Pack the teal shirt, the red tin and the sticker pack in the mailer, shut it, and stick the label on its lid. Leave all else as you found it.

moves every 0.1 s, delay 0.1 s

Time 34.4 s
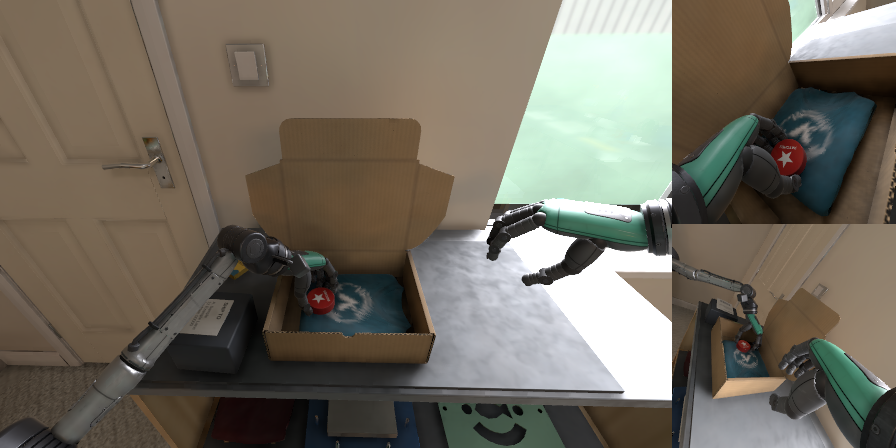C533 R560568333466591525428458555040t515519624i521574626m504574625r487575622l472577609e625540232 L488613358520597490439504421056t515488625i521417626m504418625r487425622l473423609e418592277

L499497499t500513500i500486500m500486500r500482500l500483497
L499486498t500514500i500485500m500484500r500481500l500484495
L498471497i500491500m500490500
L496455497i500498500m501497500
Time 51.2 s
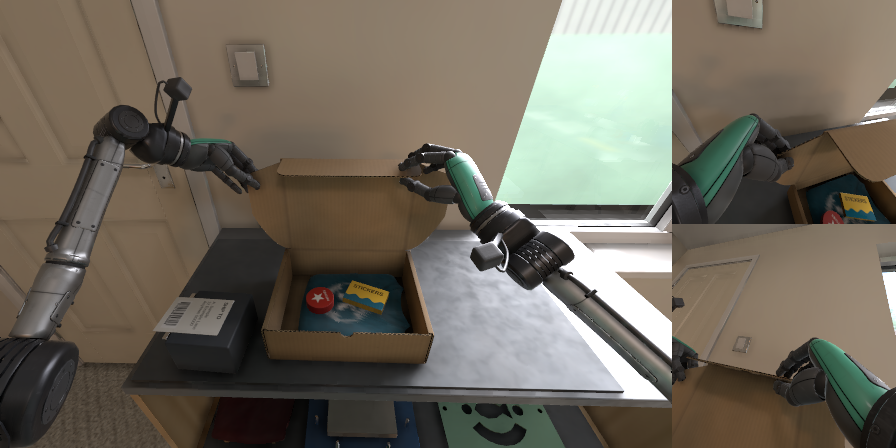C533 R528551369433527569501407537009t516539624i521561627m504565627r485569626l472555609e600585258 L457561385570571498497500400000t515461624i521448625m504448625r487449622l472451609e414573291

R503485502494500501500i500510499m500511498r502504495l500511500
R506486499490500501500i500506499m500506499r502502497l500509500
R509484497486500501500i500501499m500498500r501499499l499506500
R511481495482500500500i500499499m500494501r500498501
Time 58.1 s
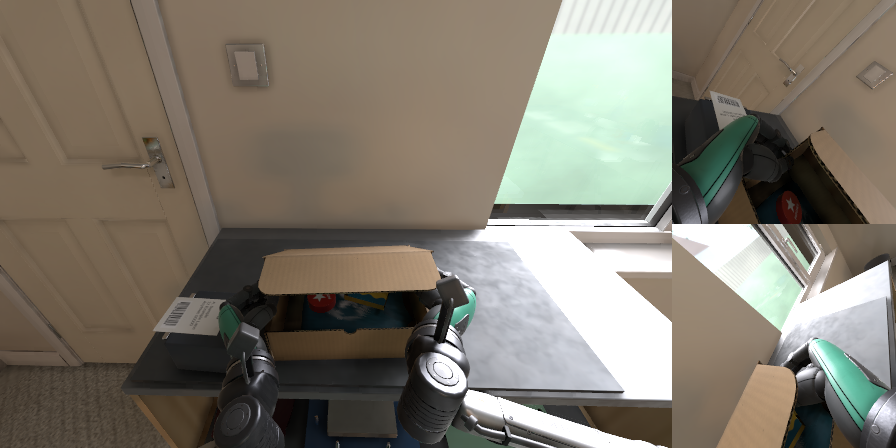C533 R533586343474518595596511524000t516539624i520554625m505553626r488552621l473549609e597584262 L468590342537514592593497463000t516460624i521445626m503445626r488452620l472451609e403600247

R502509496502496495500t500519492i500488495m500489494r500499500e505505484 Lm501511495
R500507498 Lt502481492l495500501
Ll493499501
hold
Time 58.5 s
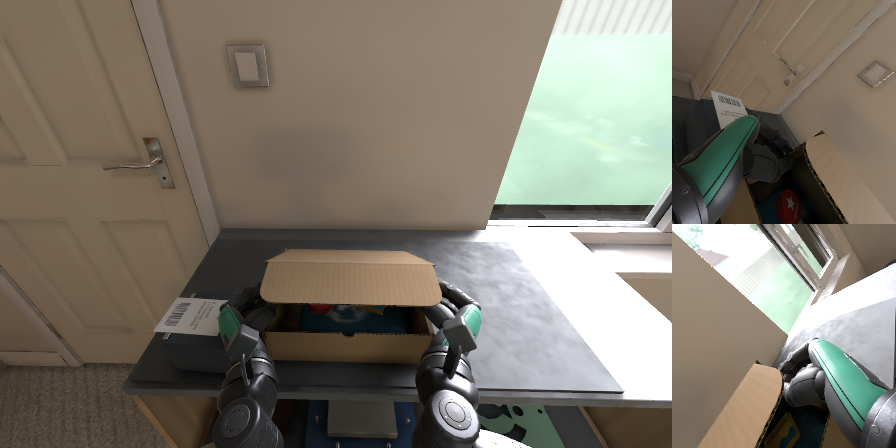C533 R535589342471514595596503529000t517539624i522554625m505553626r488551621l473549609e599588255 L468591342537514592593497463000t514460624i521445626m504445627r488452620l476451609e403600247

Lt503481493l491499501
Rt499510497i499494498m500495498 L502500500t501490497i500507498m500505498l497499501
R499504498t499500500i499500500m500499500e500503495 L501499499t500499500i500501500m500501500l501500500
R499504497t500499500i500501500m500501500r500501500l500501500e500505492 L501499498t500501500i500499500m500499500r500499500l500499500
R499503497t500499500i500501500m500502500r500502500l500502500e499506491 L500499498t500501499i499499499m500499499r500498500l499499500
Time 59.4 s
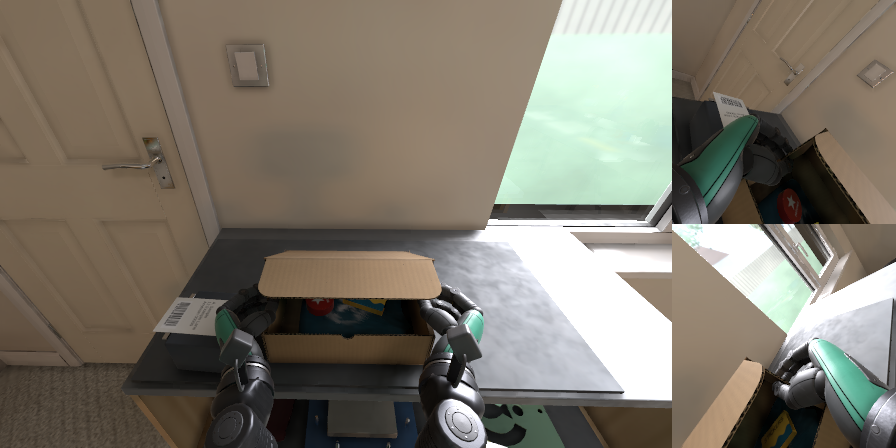C533 R535590339470515594595503530006t517536624i522557625m505557626r488555621l473552609e599590250 L467590339538515591592497462006t514463623i521442626m504442626r488449620l477448609e401599245

R522486481498497496500t498483501i499517501m499515500r500515501l500518501e518494467 L471494486499506506500t501518501i500485500m500485500r500481501l497482500e460468482
R532478498496495491500t499482500i499517500m499516500r500516501l500519500e527479476 L464494504499511509500t501518501i500485500m500485500r500481500l498481499e456459483
R534471514494493487500i500512500m500511500r500513501 L463494520499514511500t500516500i500486500m500486500r500487501l499486499e459454486
R529470519492491486500i500506500m500507500r500511500l501509499 L467494526499515513500t500509500r500489500e466454490
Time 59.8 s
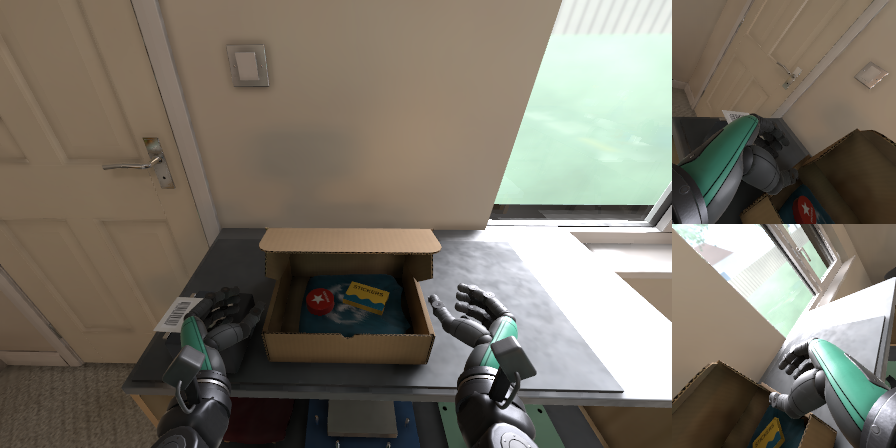C533 R541586333467518593594500533037t515521625i521573625m504573625r487569622l472571610e606587240 L459588334543518589590502456037t515479625i521427626m504427626r488430621l473427610e387587239

R520471517492490486500l501505500 L473494524499515513500l500496500e474458494
R512473513492490485500 L479493522499515513500l500497500e481465497
R505475509492490485500 L484494520498515513500e487473499
R502476508492491485500 L488494519499514513500e491479501
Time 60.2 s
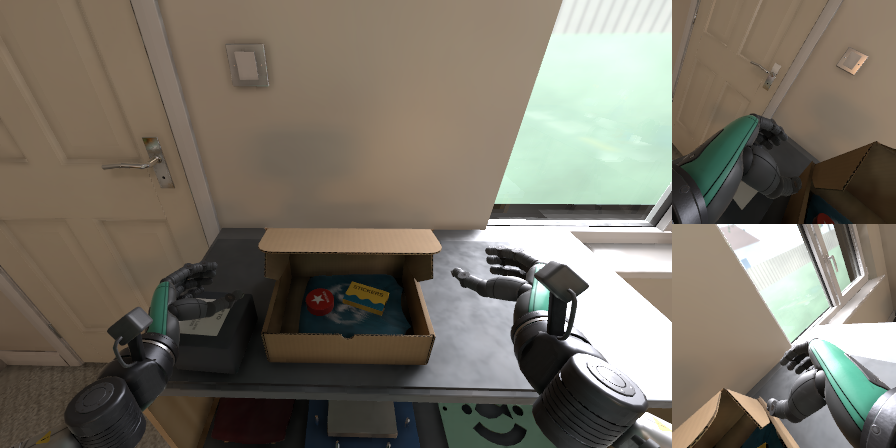C533 R552573339461537584587485547056t515512624i521582625m504582625r487583622l472585609e617571240 L447586343558529576575518436060t515491625i521416626m504416626r488416622l473414609e376570235

R500477508492491485500 L492495519499514513500e493482504
R497479508492490485500 L495495518499515513500e494482508
R496478507492490485500 L497494518499515513500
R494479506492490485500 L498495517499515513500
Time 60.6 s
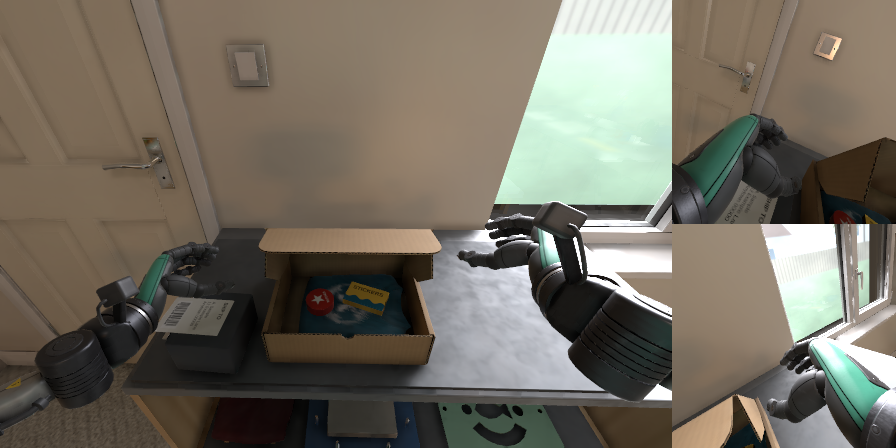C533 R551565342460554574576474560056t515511624i521582625m504582625r487583622l472585609e619563244 L444585351567542562555529422060t515491625i521416626m504416626r488416622l473413609e373563237

R492479506492490485500 L499495518499514513500
R491481507492490485500 L500497517499514513500
R489482506493491486500 L502497517499513512500
R488483505494492488500 L503499515499512511500
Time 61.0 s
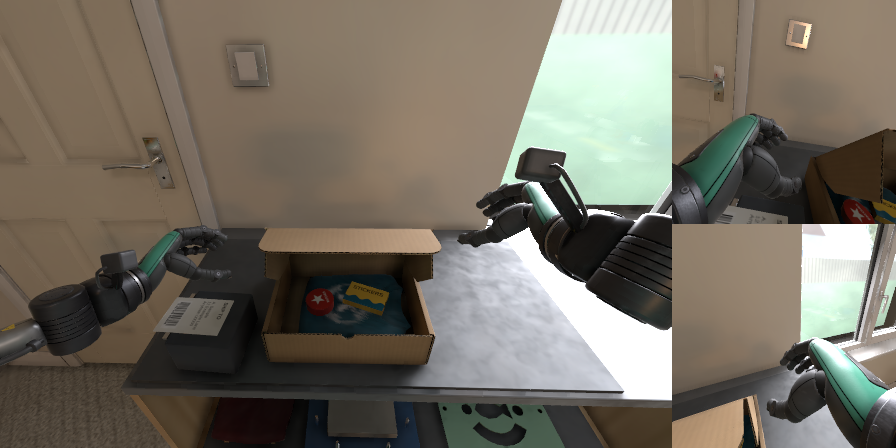C533 R549557345464570562560467573056t515511624i521582625m504582625r487583622l472585609e618560251 L445584357569555547532535412060t515491625i521416626m504416626r488416622l473413609e371554245

R487484505494492489500 L504499515499511510500
R485485505494492489500 L505501514500511510500e504494519
R481487505494493489500 L506502515500511510500
R477487505495493488500 L508504515499511510500
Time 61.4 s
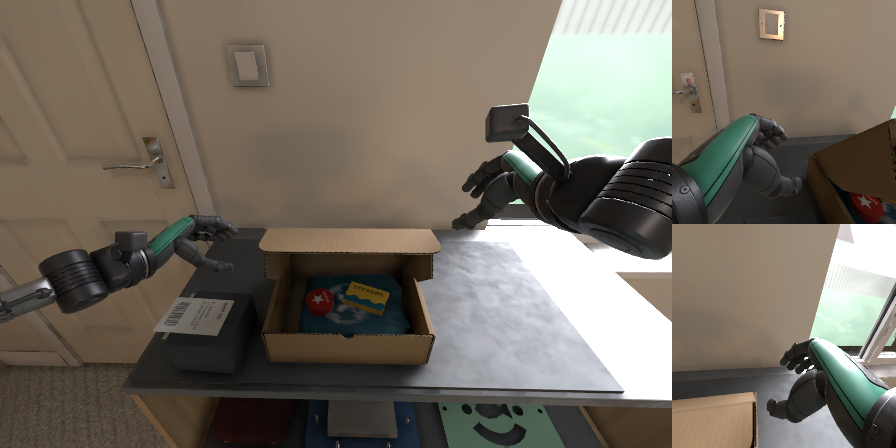C533 R544551346469580551546466582056t515511624i521582625m504582625r487583622l472585609e613559262 L447584363568565535511538408060t515491625i521416626m504416626r488416622l473413609e372550253

R466487506494492488500e473486539 L511505518499512511500
R454488507494492488500e465481544 L516509520499514513500
R446490507495493489500e458481545 L519512522499515513500
R444492507495494489500 L522515522499515513500
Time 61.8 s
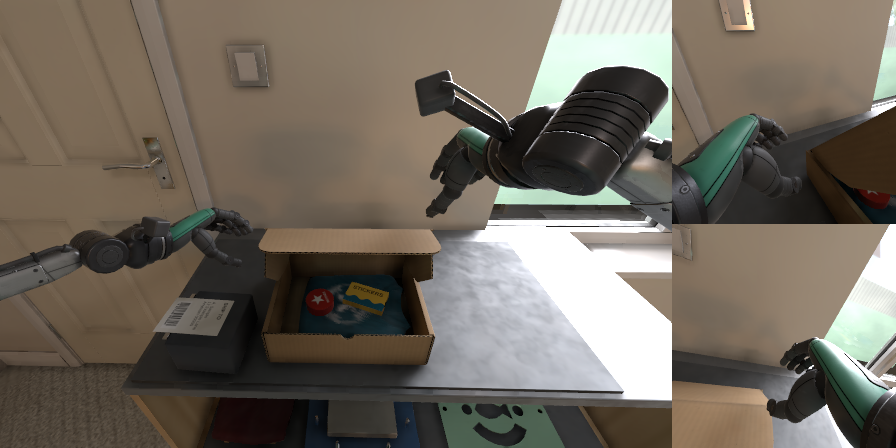C533 R531547349478589541532467589056t515511624i521582625m504582625r487583622l472585609e602555278 L452588369562575522489536407060t515491625i521416626m504416626r488416622l473413609e376550264

R443493506495494490500 L523517522499515513500
R443492506495494491500 L524516522499515514500
R444493505495494491500 L524518520499515513500
R444492506496493490500e449474519 L522520519500513512500
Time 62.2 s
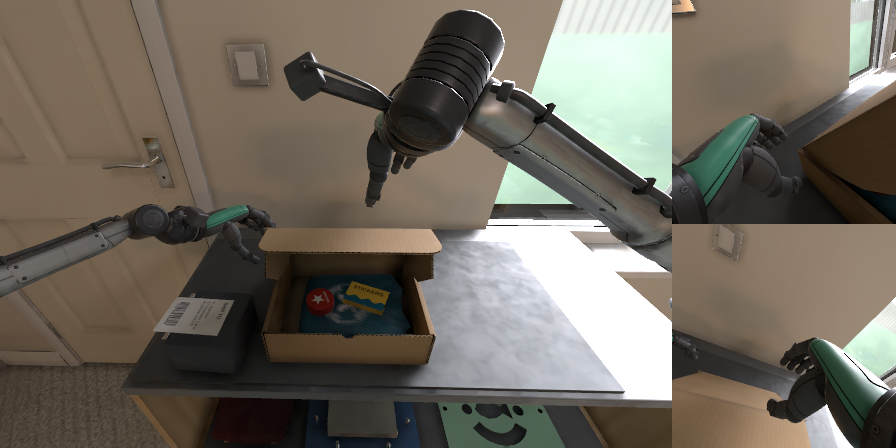C533 R509544351488594532519470593056t515511624i521582625m504582625r487583622l472585609e582547293 L461594377551586508463530412060t515491625i521416626m504416626r488416622l473413609e387555278

R443493506496493490500e453464513 L515526513500509509500
R447495506496494491500e458458507 L508529506500505506500
R461502504497496494500e469473503 L503526498
R477509502499497497500e483491501 L500517493
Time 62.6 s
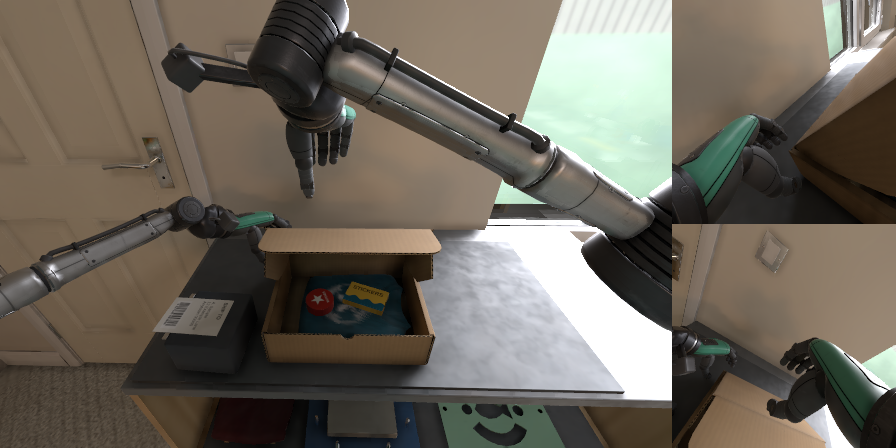C533 R487542353499597525507475597056t515511624i521582625m504582625r487583622l472585609e562534298 L467605382540592501447524419060t515491625i521416626m504416626r488416622l473413609e398559287

R491509501 L500508489501500500500
R498503500 L501502488
L500499492
hold
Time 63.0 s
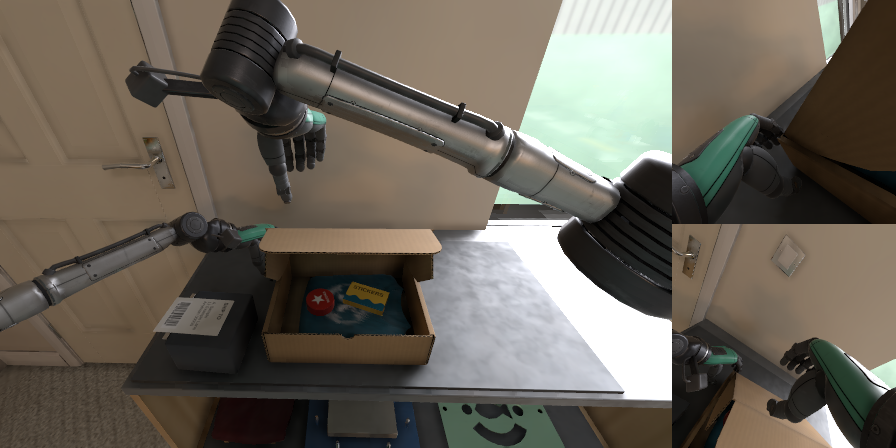C533 R480545354501597524504476597056t515511624i521582625m504582625r487583622l472585609e557532299 L467609379540592501447524419060t515491625i521416626m504416626r488416622l473413609e396560285

R500500500 L499500499
hold
hold
hold
hold
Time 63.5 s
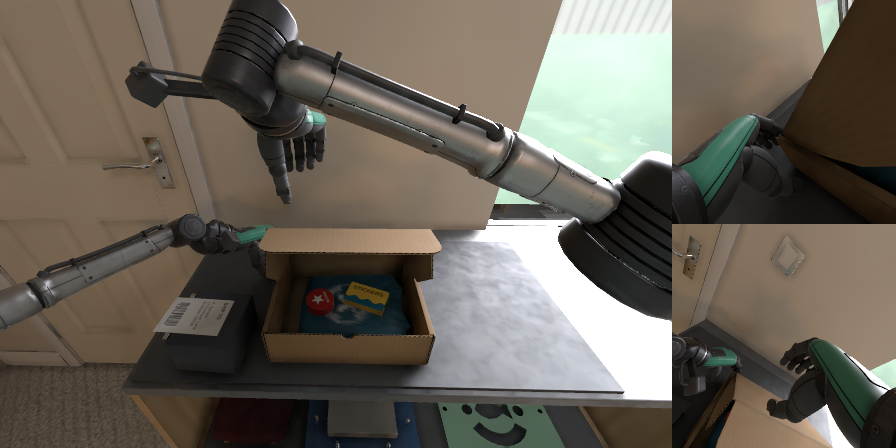C533 R480545354501597524504476597056t515511624i521582625m504582625r487583622l472585609e557532299 L467609378540592501447524419060t515491625i521416626m504416626r488416622l473413609e395560285

L500499499
hold
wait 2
R500517487
R500533474502499500500
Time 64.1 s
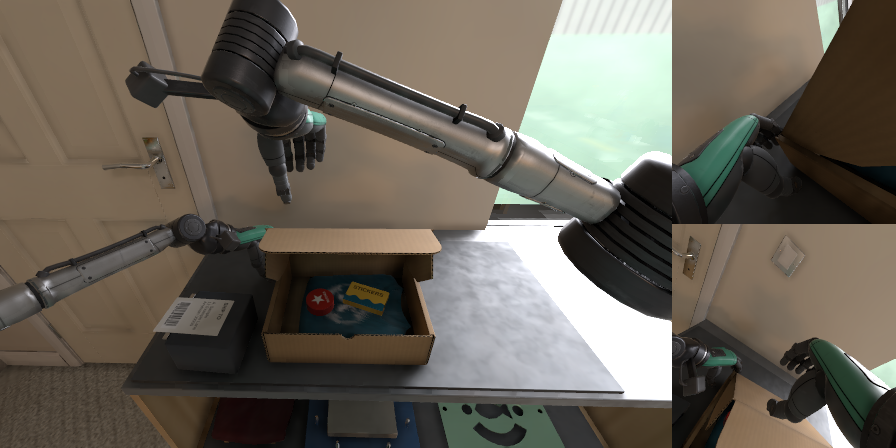C533 R480545354501597524504476597056t515511624i521582625m504582625r487583622l472585609e557532299 L467609378540592501447524419060t515491625i521416626m504416626r488416622l473413609e395560285

R500542466503499500500
R500539467504500500500e510519499
R499536471505500500500e507515499
R499533477507500500500
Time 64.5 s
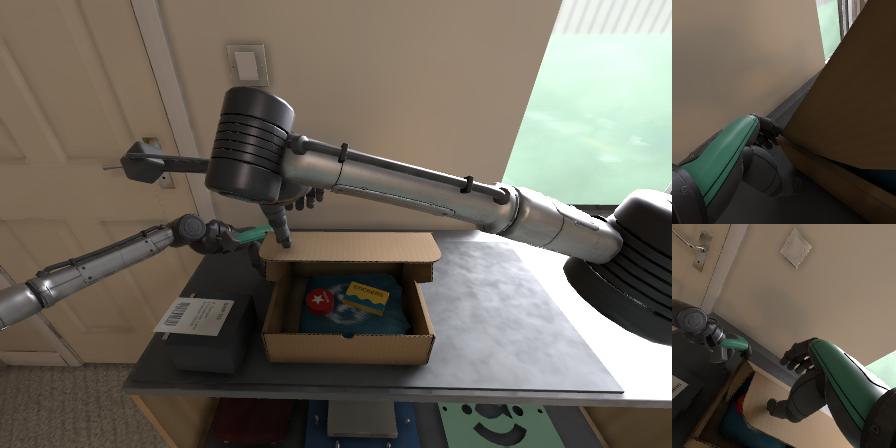C533 R480559343501596528503472596055t515512624i521582625m504582625r487583622l472585609e561540299 L467609378540592501447524419060t515491625i521416626m504416626r488416622l473413609e395560285

R500527486510500499500t499499500
R500522493512500499500t499498500
R500520499514500499500
R500521502515500500500
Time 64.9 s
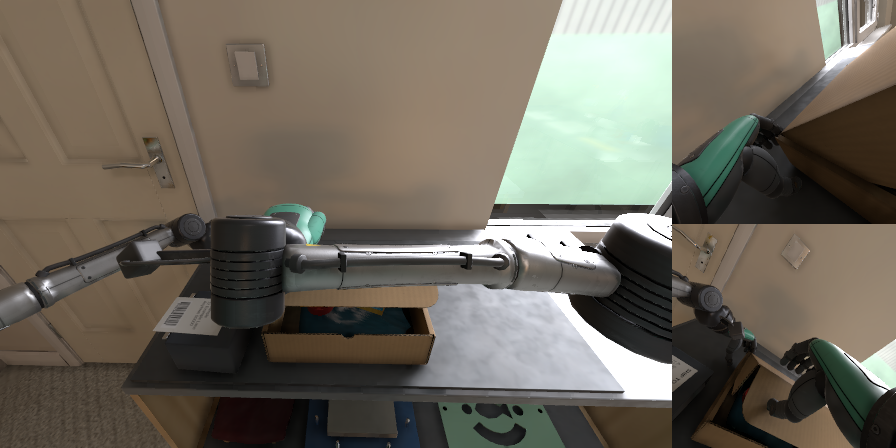C533 R480569337501592539503461592055t515512624i521582625m504582625r487583622l472585609e563545298 L467609378540592501447524419060t515491625i521416626m504416626r488416622l473413609e395560285

R500521504516500500500t499500501
R500520504515500499500
R500519507t500502501e498504500
R501517511502500500500t500504500
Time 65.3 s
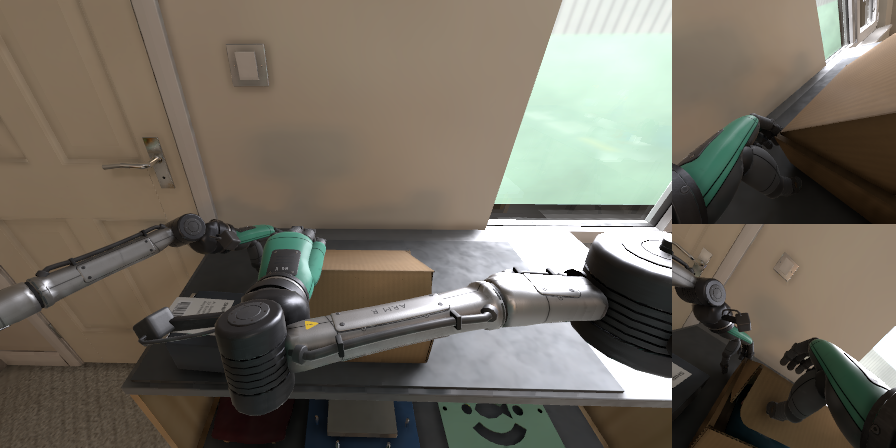C533 R480577338502581559503441581060t514508625i521582625m504582625r487583622l472585609e563548298 L467609378540592501447524419061t515491625i521415626m504416626r488416622l473413609e395560285

R501511510t501505500
R501505506499500500500t501506500 Li500504500
Rt501506500 Li500505500
hold
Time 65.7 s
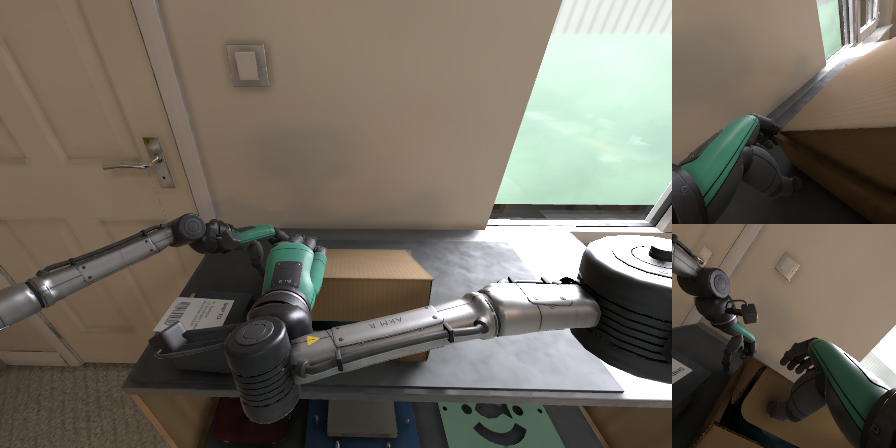C533 R480582340502580559502441580058t514509625i521582625m504582625r487583622l472585609e563549298 L467609378540592502447524419062t515491625i521413626m504416626r488416622l473413609e395560285

Rt501506500 Li501506500
R501503506t502506500
R502508511 Li501507500
R503512512t502506499
R502514509501500500500t502506500 Li501508499
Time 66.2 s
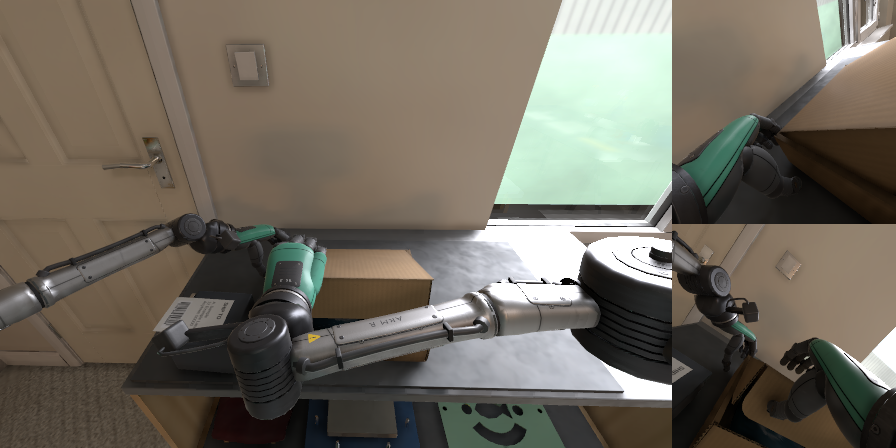C533 R480583341502581559502441581057t515511624i521582625m504582625r487583622l472585609e563550298 L467609378540592502447524419061t515491625i521413625m504416626r488416622l473413609e395560285

R501513505502500500500t501505500
R501512501504500500500
R500511498 Li501507500
R500511497500501500500t500504500e498503500 Li501507500
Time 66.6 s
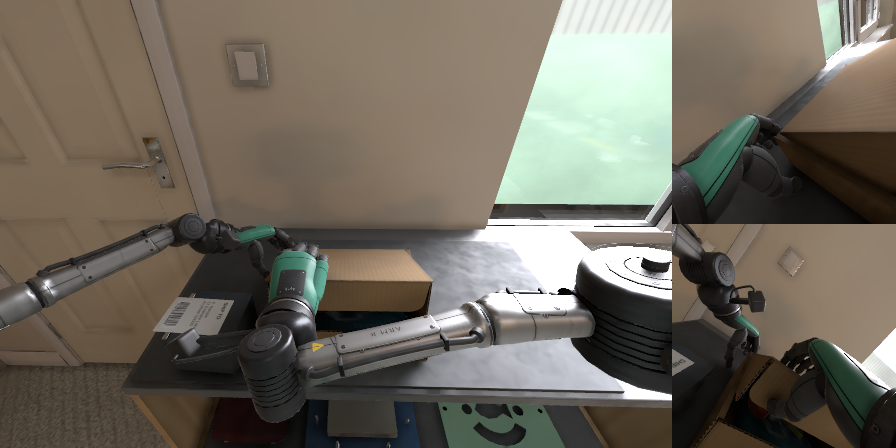C533 R480588342501579561502439579055t516512624i521582625m504582625r487583622l472585609e563552297 L467609378540592502447524419060t515491625i521415625m504416626r488416622l473413609e395560285

R500510498495501500500t500503500e499501500
R500508500490500500500t500503500
R501506501487500500500m499498500
R501505500487500500500i499498500
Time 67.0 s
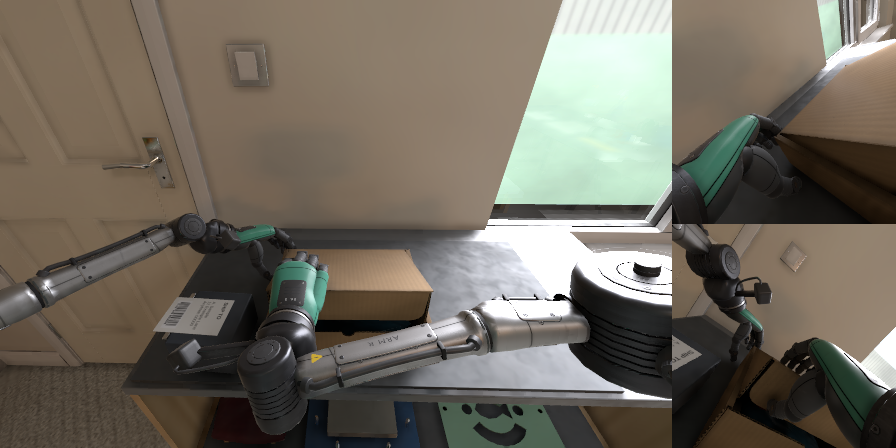C533 R480592341501581559503441581058t515511624i521584625m504584625r487583622l472585609e563553297 L467609378540592502447524419060t515491625i521416625m504416626r488416622l473413609e395560285

R501504500490501500500t500505500i499497500m500497500
Rt500504500i500498500m500499500r500498500l500498500
Rt500508500i500497500m500498500r500495500l500496500 Li501506501
R501501502499500500500t500510499
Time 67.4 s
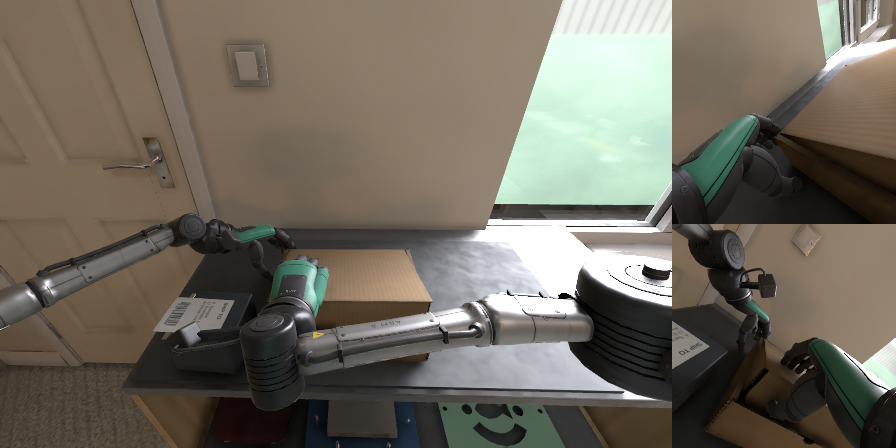C533 R480593340501589546503454589059t515510625i521583625m504584625r487583622l473584609e564554297 L467609378540592502447524419060t515491625i521416625m504416626r488416622l473413609e395560285

hold
R501501502498500500500t500507500r500499500 Lt500498500i500502500m500503500r500503500l500503500
R501502505492500500500t500501500i500499500m500499500r500500499 Lt500496500i500500499m500505500r500505500l500505500
R501502506486501500500t500498500i500501500m500501500r500501500l500501500 Li500499500m500505500r500505500l500505500
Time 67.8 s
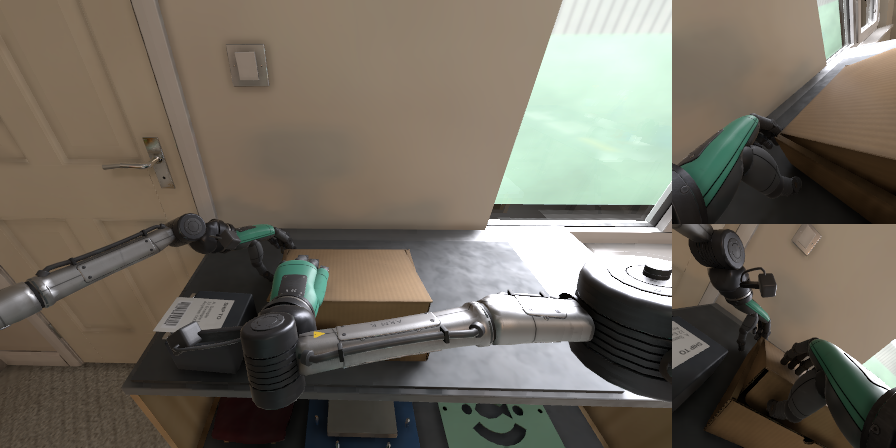C533 R480593340501589546502454589058t515511624i521583625m504584625r487580622l473581609e564554297 L467609378540592502447524419059t515491625i521416626m504416626r488416622l473414609e395560285

R501503500485501500500t500499500i500502500m500502500r500502500l500502500e501498500 Lt500496500m500504500r500504500l500504500
R500505492487500500500t500501500i500503500m500502500r500503500l500503500 Lt500496500
R500508490487500501500t500501500i500502500m500501500r500503500l500503500 Lt500499500i500501500
R500510490486500501500i500501500 Lt500493499i500504500m500502499
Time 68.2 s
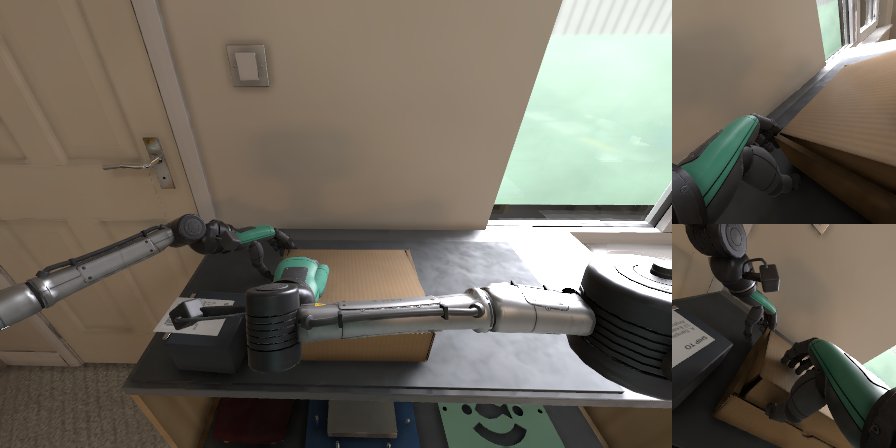C533 R480595339501595530503470595065t515507624i521586625m504588625r487582622l472583609e564554297 L467609378540592501447524419053t515486625i521414626m504422626r488422622l473420609e395560285

R500506495490500500500 L501500499t501484497i500509499m500505498e502507499
R500502498 Lt501480496i500512499m500506499r500502500l500502500e504516497
L501501499t501487497i500509499e506522496
Rm500499501 L501500499t499513502i500502500m500496501r500499500l499500500e507523495
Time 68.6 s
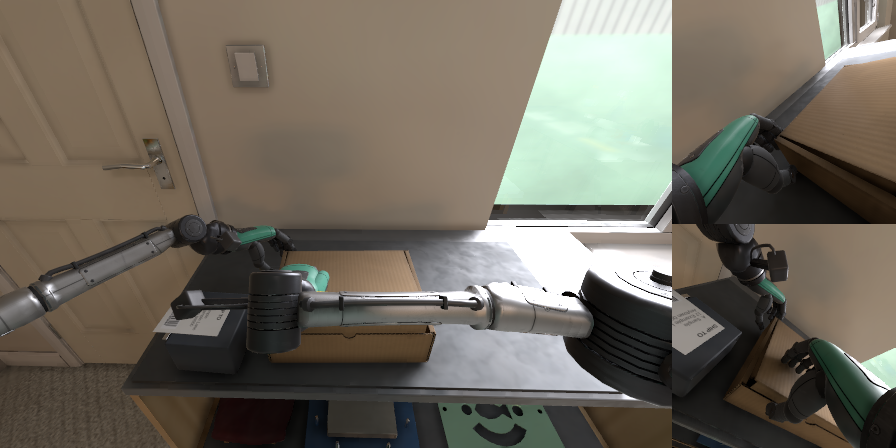C533 R480598336501598517503483598066t515507624i521587625m504588625r487584622l472585609e564555297 L467609378540592502447524419032t516471622i521421625m504427624r488423622l473421609e396563284

L502500499500501500500r500499500e510523496
Ll500499500e512523496
R500501500 Le514524496
L502500499e516524496
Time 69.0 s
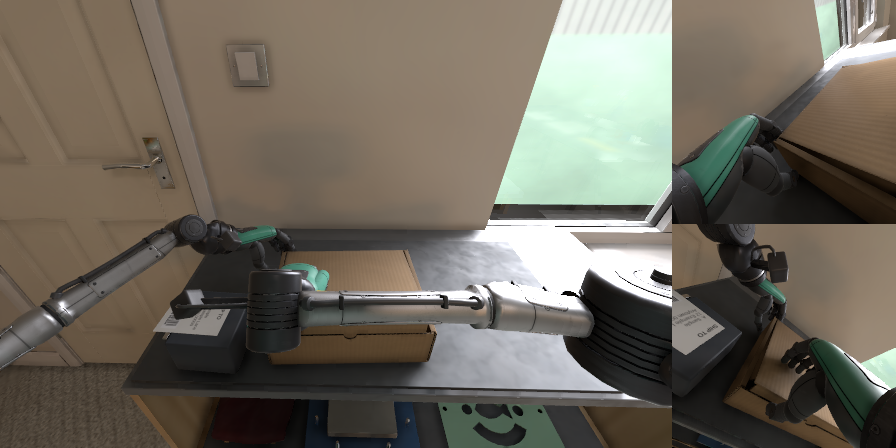C533 R480597336501598517503482598066t515507624i521587625m504587625r487584622l472585609e564555297 L467609378540592501446525419044t515482624i521422625m504423625r488422622l472421609e400572282

Rm501501500 Le518523496
L502500499e520522497
R500501500499500501500 L502499500i501502500e522520498
R500507500494500501500 L502491505499500500500e518509505
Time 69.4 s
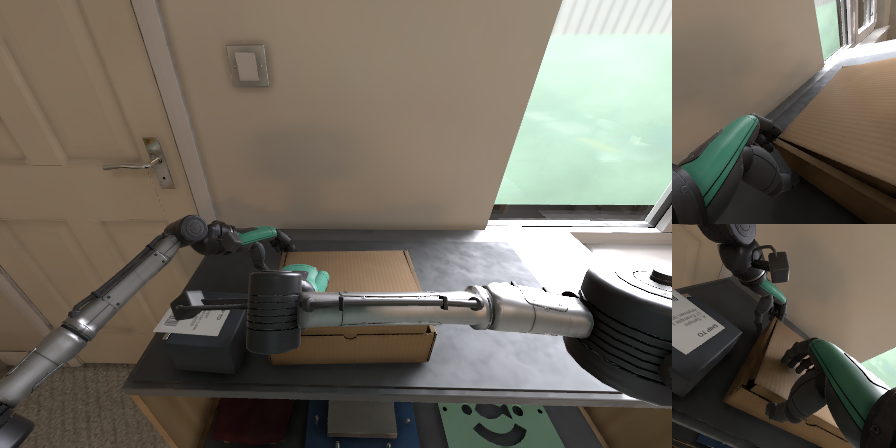C533 R480598336501598517503483598066t515507624i521587625m504587625r487584622l472585609e564555297 L467609378540592502447525419046t515483624i520422625m504423625r488422622l473420609e406582280

R500513500488500500500 L502479510500499500500
R500513501489500500500 L497465504502499500500
R500506501m500499501 L491458492505498500500i500499500
R501491500 L480465475510496500500
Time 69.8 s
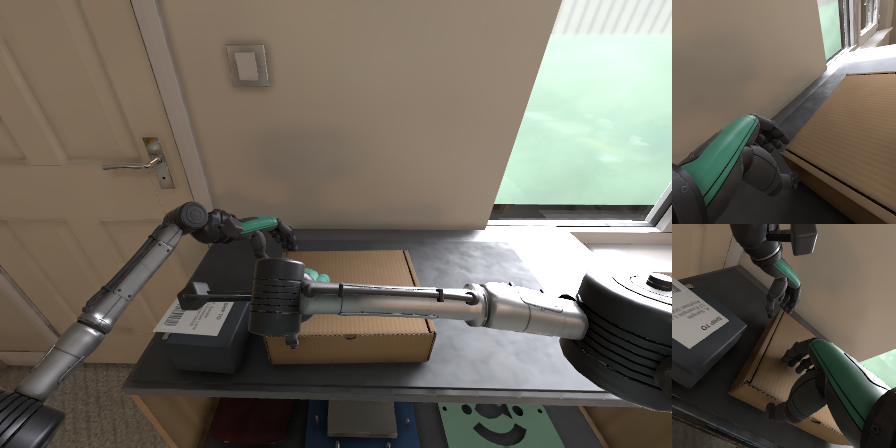C533 R480601335500600507503493600066t515507624i521587625m504589625r487584622l472585609e564557296 L467602380540592502448525418045t515484624i521424625m504423625r488422622l473420609e410582282

R503478500499499500500m499499501e503488502 L471479462515494500500
R516469505497495499500r500502500l500503500e519483500 L466490455517494500500
R533469510496489499500r500504500l501502500e536483495 L465492453517494499500
R547476514494485499500e549488488 L467494452517494499500e467502429
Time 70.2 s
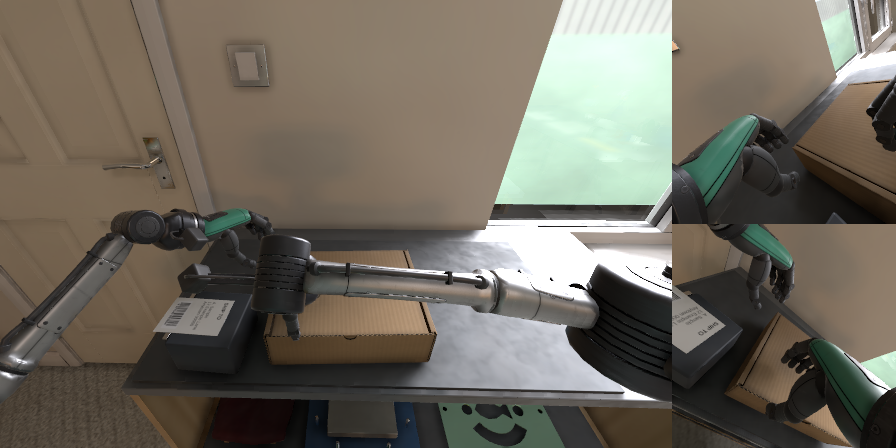C533 R483594336500600504500496600066t515507624i521587625m504588626r487584622l472586609e567553297 L456592368538589523454540421046t515484624i521423625m504423625r488422622l473420609e396585265

R552482515494484499500m501500499l500502500e551490483 L468495453517494500500e477501425
R553485515494484499500 L469498454517495500500e489502424
R551486515494484499500l500502500 L468501455517495499500e500503424
R551486515493483498500 L466504455517494499500e511504423
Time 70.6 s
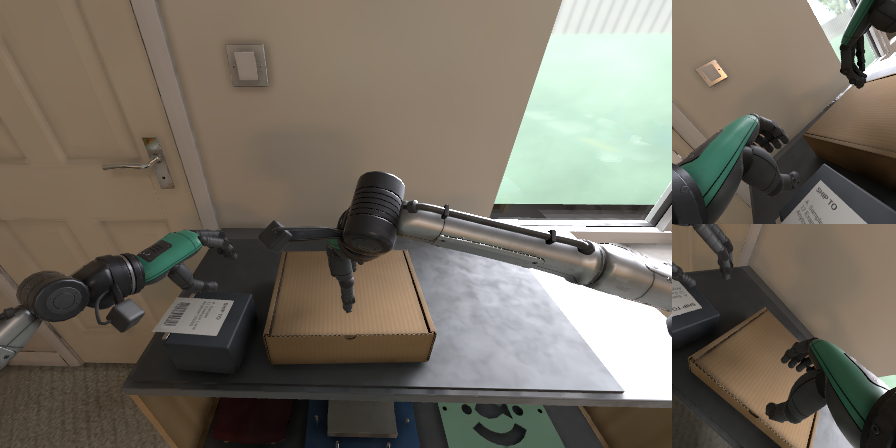C533 R502586342502600497479503598066t515507624i521587625m504587625r487588622l473589609e586549290 L442589350536581547461559429046t515484624i521423625m504423625r488422622l473420609e385586236

R551486515493483498500 L464506455517493500500e524506424
R545488514495486499500 L464508455517492500500e546516428
R535490511496489499500 L464510456517492499500e570526439
R520494506 L468517461515494499500
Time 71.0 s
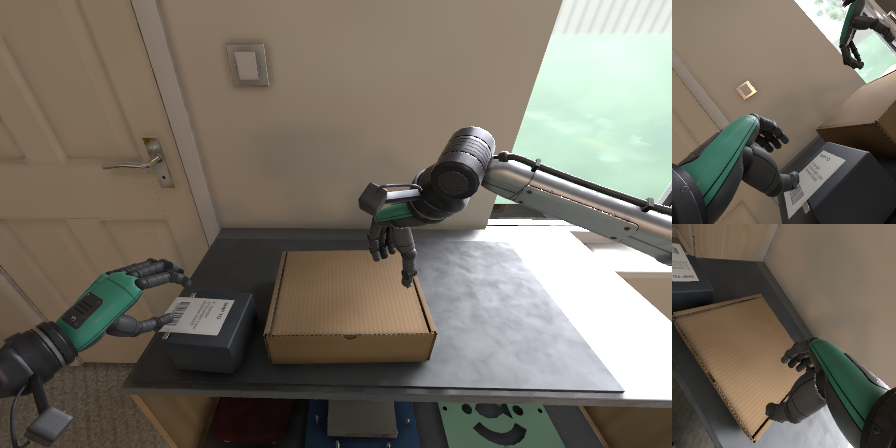C533 R522580347505599489458512590066t515506624i521587625m504587625r487588622l473588609e598546283 L429589333530567568467574442046t515484624i521423625m504423625r488422622l473420609e396589205

R508497502499497500500 L475525469512495500500e568520475
L485531481508497500500e540510488
R499501500500500500500 L493531492e515502495
L498522499e501500499
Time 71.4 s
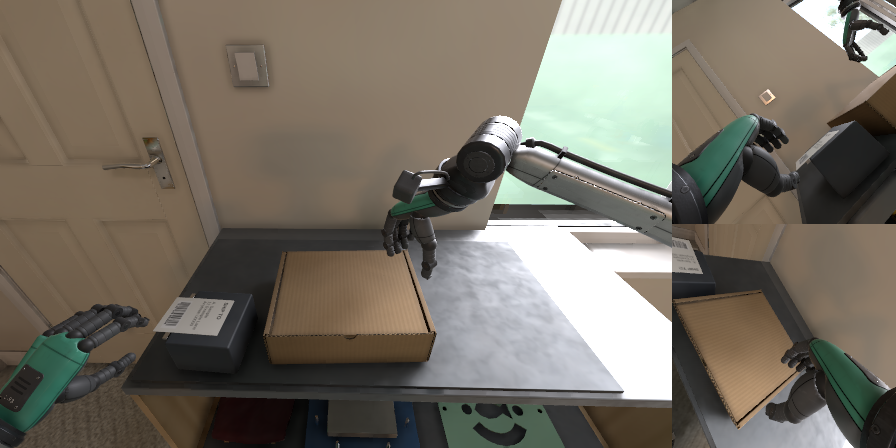C533 R528579349506599488453514587066t515506624i521587625m504587625r487588622l473588609e600545281 L418597320525553581471584454046t515484624i521423625m504423625r488422622l473420609e421598193

R499499500 L500510500
hold
hold
hold
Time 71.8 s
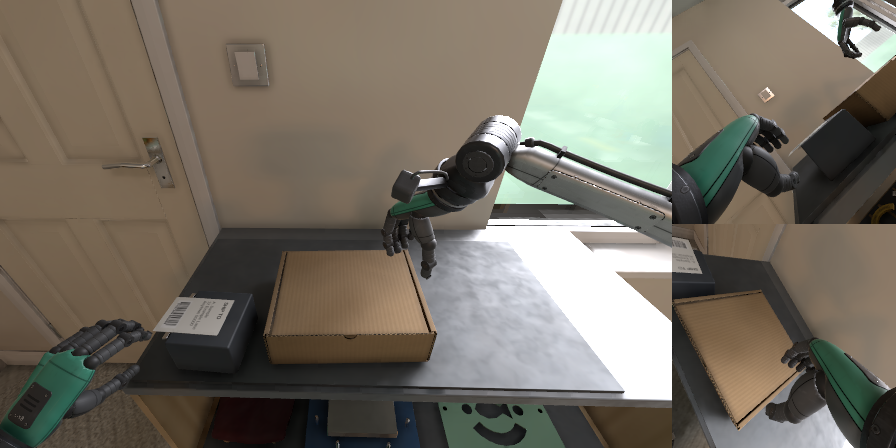C533 R527579348506599488453514587066t515506624i521587625m504587625r487588622l473588609e600545281 L418603320525553581471584454046t515484624i521423625m504423625r488422622l473420609e422598193

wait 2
R500500500 L499500500
hold
L499500501
hold
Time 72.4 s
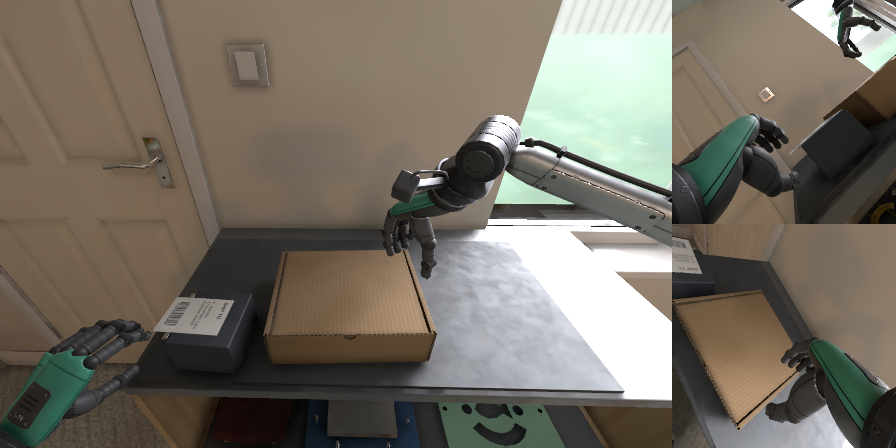C533 R527579349506599488453514587066t515506624i521587625m504587625r487588622l473588609e600545281 L417603320525553581471584454046t515484624i521423625m504423625r488422622l473420609e422598193

L500500500
hold
L501500503t500496500i500504500m500504500r500504500l500504500
L503501511t500495500i500505500r500505500l500505500
L505501518t500495500i500505500m500505500r500505500l500505500
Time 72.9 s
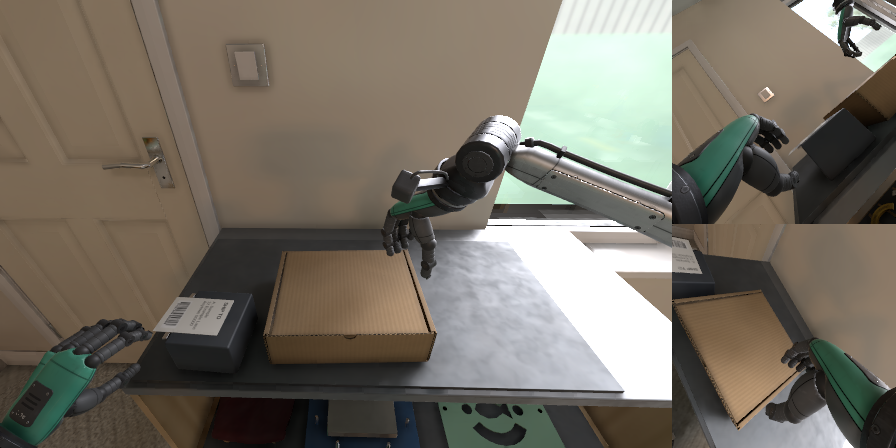C533 R527579349506599488453514587066t515506624i521587625m504587625r487588622l473588609e600545282 L417603320525553581471584454044t515483624i521424625m504424625r488423622l473422609e422598193

L506501521t500496500i500504500m500505500r500505500l500505500
L507501520500501500500t500496500i500504500m500504500r500505500l500505500
L506501517t500496500i500504500m500505500r500505500l500505500
L505500515t500496500i500504500m500504500r500505500l500505500
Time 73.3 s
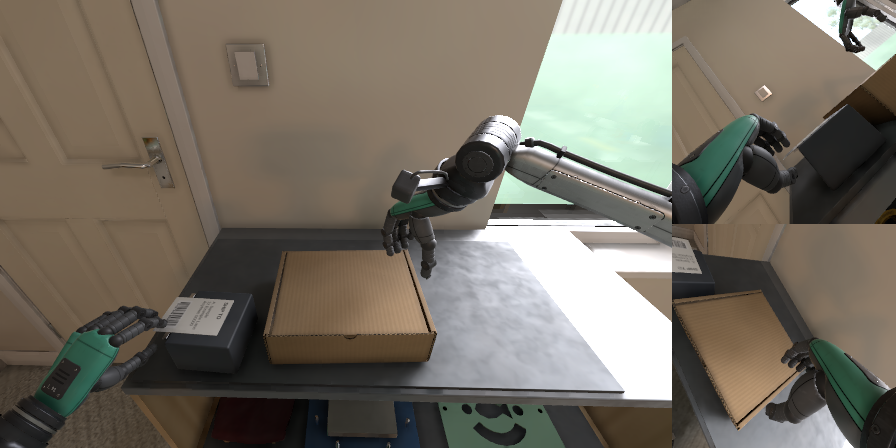C533 R527579348506599488453514587066t515506624i521587625m504587625r487588622l473588609e600545281 L420604329526553581471584454031t515477624i521431625m504431625r488431622l473429609e419600199

L504499514t500496500i500504500m500505500r500505500l500505500
L503499511t500496500i500504500m500505500r500505500l500505500e491500508
L502499506t500496500i500504500m500505500r500505500l500505500e493499504
Lt500496500i500504500m500505500r500505500l500505500e497499501
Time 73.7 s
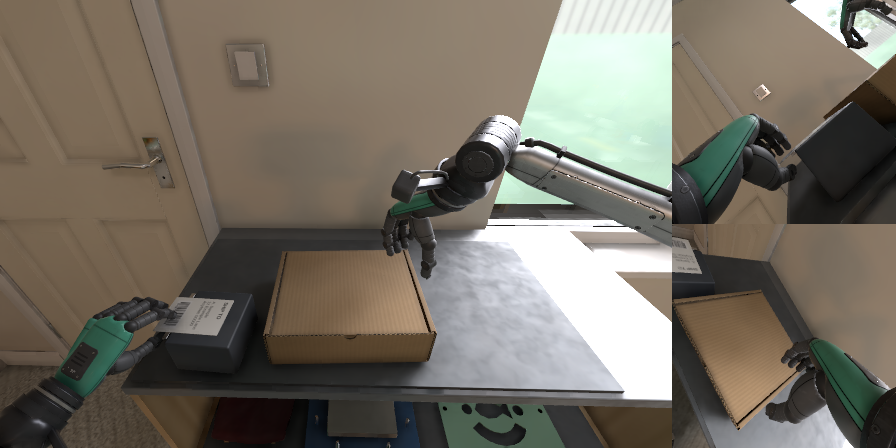C533 R527579348506599488453514587066t515506624i521587625m504587625r487588622l473588609e600545281 L422604334526553581471584454020t515472624i521436625m504437625r488438622l473436609e416602204

Lt500496500i500505500m500505500r500505500l500505500
Lt500495500i500505500m500505500r500505500l500505500
Lt500495500i500505500m500505500r500505500l500505500
Lt500495500i500505500m500505500r500505500l500505500
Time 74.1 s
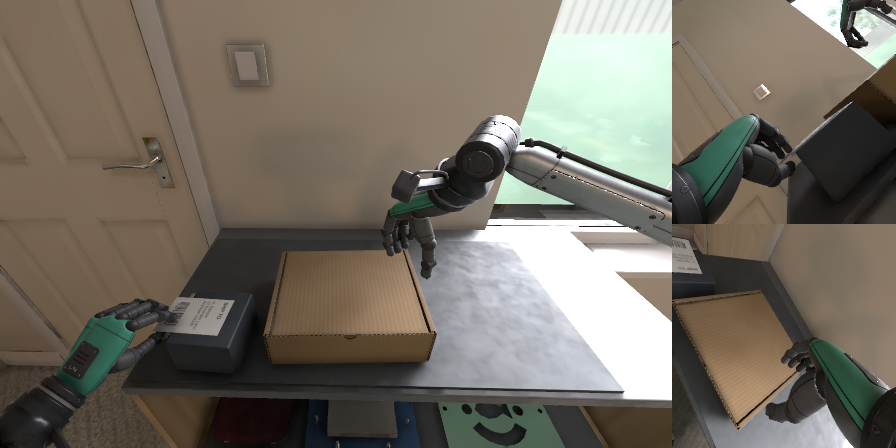C533 R527579349506599488453514587066t515506624i521587625m504587625r487588622l473588609e600545281 L422604334526553581471584454009t515466624i521442625m504443625r488444622l473442609e415601205

Lt500495500i499500500m500505500r500504500l500504500
Lt500495500i500499500m500500499
Lt500495500m500499499
L500499500t500499499i500502499m500502499r500502500l500502500
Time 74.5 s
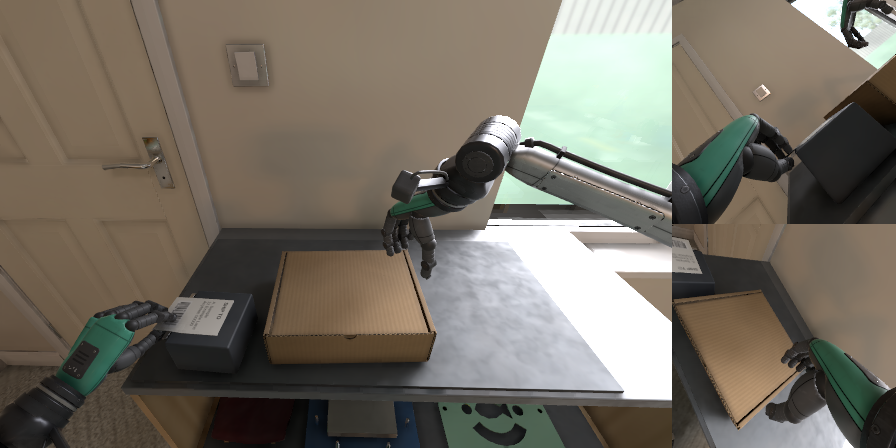C533 R527579349506599488453514587066t515506624i521587625m504587625r487588622l473588609e600545282 L422603334526553581471584454002t515461625i521442626m504446626r488449622l473447609e415601205

L501492500t500496498i500505498m500504499
L502485500i500504499
L502481499
L503480499t500496499
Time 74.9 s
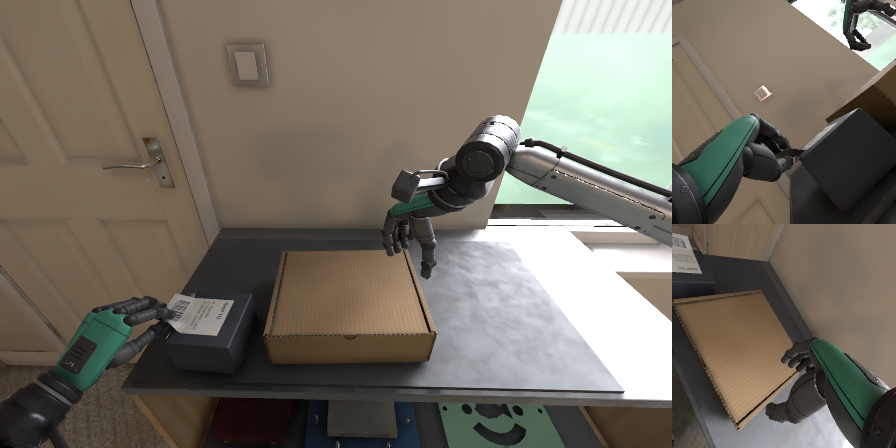C533 R527579348506599488453514587066t515506624i521587625m504587625r487588622l473588609e600545281 L422600334526553581471584454000t515459624i521445625m504447625r488450622l473449609e413601204

L505475499t500494498i499502499m500503499
L507470499
L508464499500499501500m500503499
L509464499i500503499e462471500
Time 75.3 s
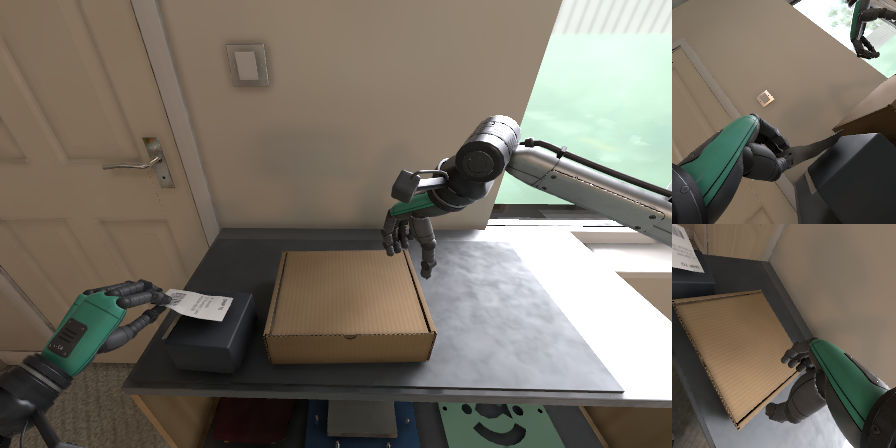C533 R527579349506599488453514587066t515506624i521587625m504587625r487588622l473588609e600545281 L424591334526553581471584454000t515458623i521445625m504447625r488450622l473449609e407596203

L508467499e463469501
L506476499t500494498e472474503
L504487500e485486502
Li500504499m501503498e496496501
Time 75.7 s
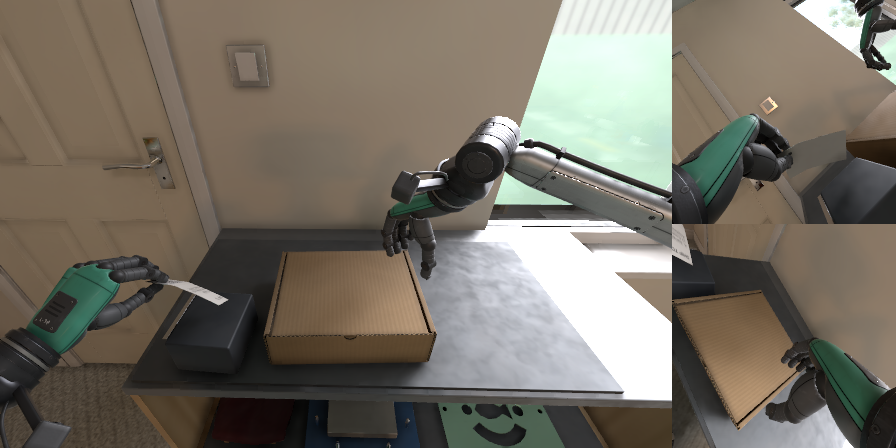C533 R527579349506599488453514587066t515506624i521587625m504587625r487588622l473588609e600545282 L428578334525554581471584454000t515458623i521445625m504448625r488450622l473449609e393585204

L500499500
hold
L501500500t500493498e500502500
L509499505502501499500e498503508
